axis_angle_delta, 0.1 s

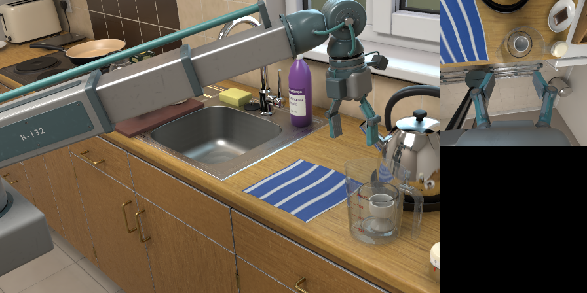R 646 -482 1124, 0 -11 -99, 0 -99 11, 73. Camera -141 -1079 1615, 55 71 -45, 75 -65 -10

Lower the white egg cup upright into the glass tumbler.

position: -2.1 1.6 1.3; gripper: 8.0
